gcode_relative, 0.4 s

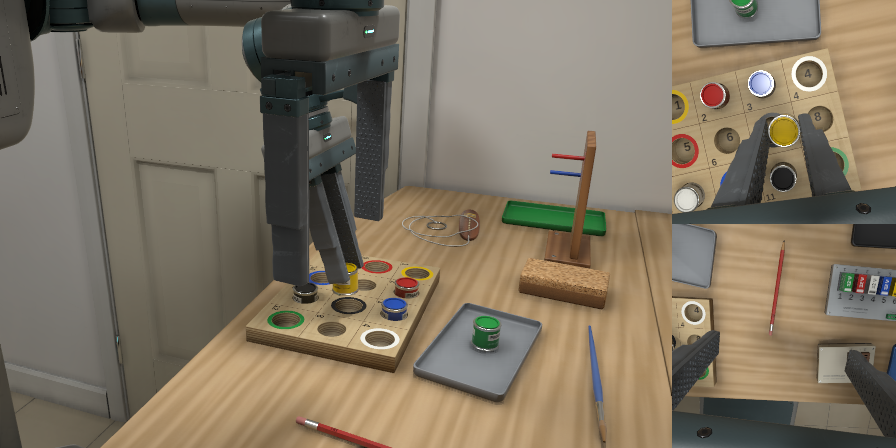R 707 -102 215, 0 0 -100, 0 -100 0, 128. L 624 101 83, 30 0 -95, 0 -100 0, 31. Camera 905 -518 403, -40 84 -37, 90 43 1

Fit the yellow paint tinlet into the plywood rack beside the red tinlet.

T1 G91 G1 X-0.3 Y1.0 Z0.3
T2 G91 G1 X-5.7 Y51.0 Z-10.0 A-0.2 B-2.4 C-0.2 S20.6
